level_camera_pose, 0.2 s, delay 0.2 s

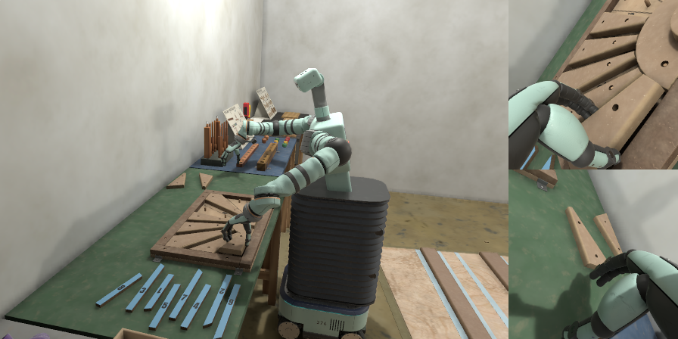R -99 573 1777, 0 100 1, -88 0 -47, 64, tips 12 1 104, 18 78 105, 3 78 105. L -32 595 1023, 0 100 -2, 92 -1 -39, 47, tips 12 -8 105, 18 -67 105, 4 -70 105. Base. Camera 638, 1 32 95, 100 -4 0
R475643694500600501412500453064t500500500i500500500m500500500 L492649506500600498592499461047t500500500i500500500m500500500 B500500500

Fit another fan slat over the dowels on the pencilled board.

Ri500501500m500501500 L492651505500600498592499461033t501479497i500516497m500505499
